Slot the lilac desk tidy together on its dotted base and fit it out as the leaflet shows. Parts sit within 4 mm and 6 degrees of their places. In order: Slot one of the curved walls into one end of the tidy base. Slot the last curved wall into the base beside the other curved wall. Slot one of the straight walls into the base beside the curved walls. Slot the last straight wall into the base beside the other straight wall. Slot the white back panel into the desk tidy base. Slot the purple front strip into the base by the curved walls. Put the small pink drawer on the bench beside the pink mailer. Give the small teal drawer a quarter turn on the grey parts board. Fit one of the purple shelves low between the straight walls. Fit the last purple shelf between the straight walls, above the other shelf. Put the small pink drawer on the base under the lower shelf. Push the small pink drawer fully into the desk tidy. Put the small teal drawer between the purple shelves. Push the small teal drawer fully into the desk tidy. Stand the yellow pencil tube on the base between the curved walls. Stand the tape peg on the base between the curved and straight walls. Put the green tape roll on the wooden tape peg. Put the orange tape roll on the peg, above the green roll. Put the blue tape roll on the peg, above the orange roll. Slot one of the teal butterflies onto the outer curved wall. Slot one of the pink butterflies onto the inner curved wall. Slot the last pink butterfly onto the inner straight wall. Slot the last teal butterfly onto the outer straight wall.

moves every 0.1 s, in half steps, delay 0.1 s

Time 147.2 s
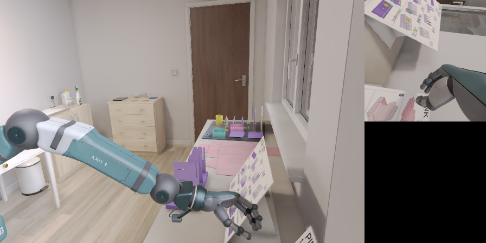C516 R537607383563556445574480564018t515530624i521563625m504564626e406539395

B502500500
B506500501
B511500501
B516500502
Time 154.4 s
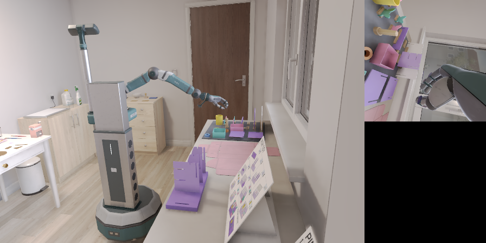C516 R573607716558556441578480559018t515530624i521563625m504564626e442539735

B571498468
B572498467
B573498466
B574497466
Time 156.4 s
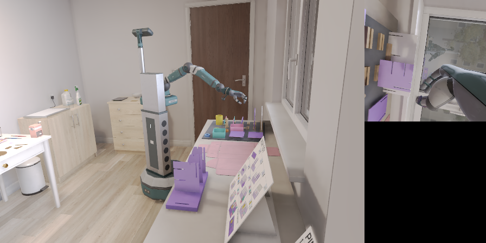C516 R614607752523556420597480514018t515530624i521563625m504564626e509539832

B548499480
B545499479
B541499480
R502500501 B537499483
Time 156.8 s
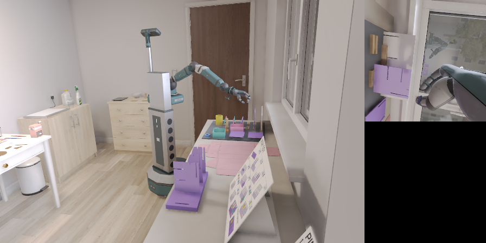C516 R621607756518556419598480508018t515530624i521563625m504564626e522539842

B533499486
B530499488
B526499490
B521499491
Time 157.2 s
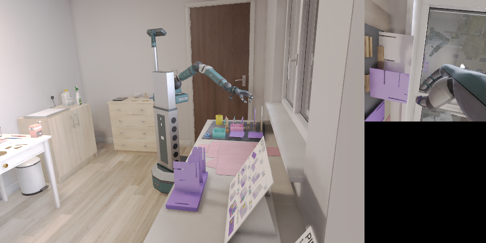C516 R626607758514556418598480503018t515530624i521563625m504564626e531540849

B516499493
B512500495
B508500497
B504500497
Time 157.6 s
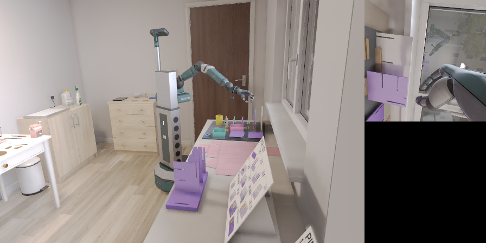C516 R629607759513556418598480502018t515530624i521563625m504564626e536540852

hold
hold
hold
hold
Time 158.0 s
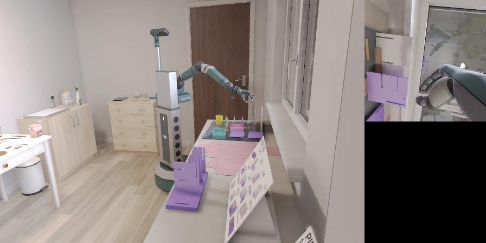C516 R629607759512556418598480501018t515530624i521563625m504564626e537540853

hold
hold
hold
hold
R509508484497500500500
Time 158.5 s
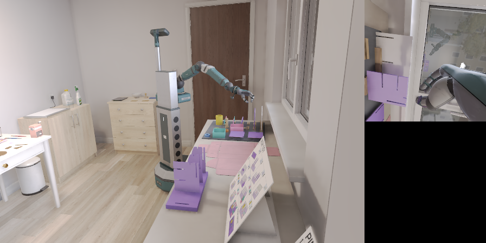C516 R629607759512556418598480501018t515530624i521563625m504564626e537540853

R517518466493500503500
R527526448490500503500
R532528442489500502500
R526526450489498502500
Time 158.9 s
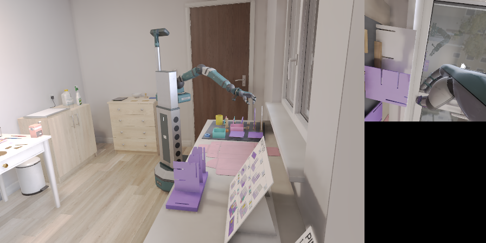C516 R632611751512553416598482502018t515530624i521563625m504564626e539549849

R521520463489498502500
R513510482
hold
R500498500
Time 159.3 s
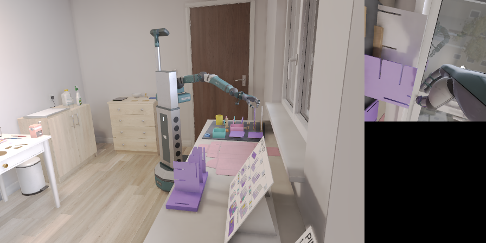C516 R636615743511547413599484504018t515530624i521563625m504564626e542563845

hold
R500504500
R502522501
R502542501
